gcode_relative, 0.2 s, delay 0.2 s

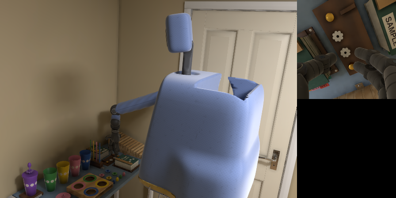R 818 -533 59, -1 1 -100, 87 -49 -1, 33, tips 0 -30 176, 15 25 178, -15 25 178. Base. Camera -346 992 1034, 48 -84 -26, -86 -51 6

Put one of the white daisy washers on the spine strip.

G91 G1 X-0.2 Y-0.1 Z-1.2 A0.0 B0.0 C0.0 S33.3
M100 (thumb) 0.0 3.3 0.7
M100 (middle) 0.0 1.3 0.8
